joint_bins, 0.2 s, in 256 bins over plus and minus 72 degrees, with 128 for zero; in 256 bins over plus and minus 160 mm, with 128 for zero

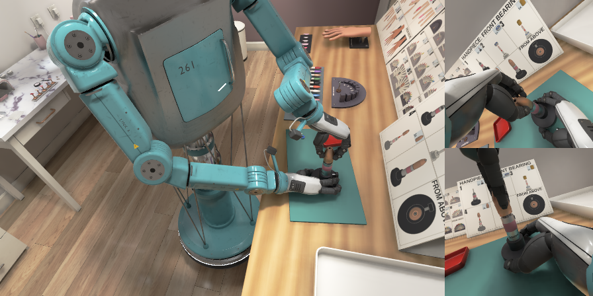R joints 25 4 -60 59 38 1 49, 439 127 21, 1 86 -51, 99 4 10, 67, tips 17 14 125, 22 92 127, 5 101 126. L joints 34 16 -54 105 -4 -111 87, 451 131 129, 1 0 -100, -76 -65 -1, 18, tips 16 -28 124, 25 -60 126, 7 -62 126. Torso joints 402. Base. Camera 663 -383 719, -56 42 -71, 70 70 -14

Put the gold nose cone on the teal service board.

128 128 128 128 128 128 128 139 128 128 128 128 128 128 128 128 128 128 128 128 128 128 129 128 9 128 128 128 128 128 128 128 128 128 128 128 128 128
